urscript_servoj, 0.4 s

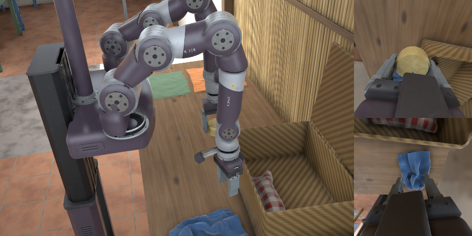R joints 9 43 25 116 0 -4 -24, 343 -235 196, 0 0 -100, 24 -97 0, 56. L joints -19 63 -13 127 54 2 53, 384 70 206, 3 -4 -100, 100 -3 3, 83. Torso joints 927. Base. Camera 120 -1064 1011, 8 83 -54, 99 -15 -8
servoj([0.1615, 0.7554, 0.4355, 2.0204, 0.0061, -0.0723, -0.4142]) # right
rq_move(103) # right
servoj([-0.3351, 1.0960, -0.2211, 2.2085, 0.9437, 0.0330, 0.9291]) # left
rq_move(30) # left
set_torso([0.927])
set_base([0.000, 0.000, 0.0000])

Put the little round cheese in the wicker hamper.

servoj([0.1612, 0.6657, 0.3739, 2.1123, 0.0150, -0.0129, -0.4227]) # right
servoj([-0.3654, 1.1746, -0.4884, 2.0679, -0.0026, 0.3949, 1.8967]) # left
rq_move(37) # left
set_torso([0.891])
set_base([0.000, 0.000, -0.0002])
